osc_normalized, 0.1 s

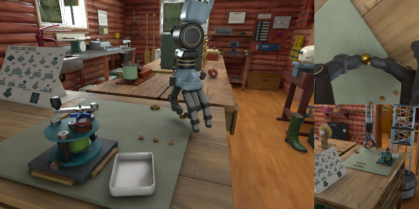R 601 -269 939, -1 0 -100, -74 67 1, 14, tips 0 -21 159, 30 95 176, 0 17 161, -30 95 176. Camera 551 377 1223, 21 -91 -35, -97 -23 1

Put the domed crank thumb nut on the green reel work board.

[0.000, 0.001, -0.029, 0.000, 0.000, 0.000, 1.00, 0.000, 0.000, 0.000, 0.000, 0.000, 0.000, 0.000, 0.000, 0.000, 0.000, 0.000, 0.000]
